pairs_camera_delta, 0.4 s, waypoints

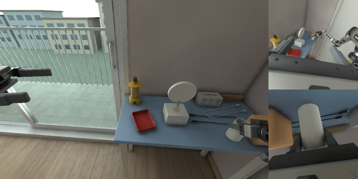R 494 173 525, 7 10 99, -100 -5 7, 58. L -239 -17 268, 97 -7 22, 22 54 -81, 110. Base. Head 5 34. Camera 536, 0 -83 -56

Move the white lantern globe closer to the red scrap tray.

R: position x=-147 y=-10 z=+6 rotation rx=-1.2 ry=-18.0 rz=-12.5 grip=-4 | L: position x=+0 y=+0 z=+0
